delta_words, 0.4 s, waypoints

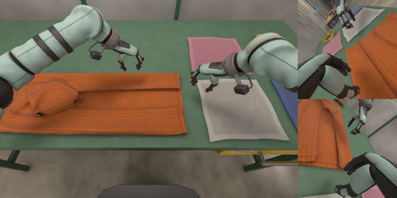R 180 388 313, 0 100 0, -77 0 64, 37, tips 13 15 104, 18 64 106, 3 64 105. L -66 388 402, 0 100 0, -97 0 -22, 37, tips 13 -15 104, 18 -64 105, 3 -64 105. Base. Head 0 45. Camera 1293, 0 83 55, 100 0 0

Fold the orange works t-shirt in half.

R left 51 down 14 near 71 ccw 28 open 1t500500500i500500499m500500500 L right 109 down 14 away 9 cw 12 close 1t500500500i500501500m500500500 B500500500 E500501
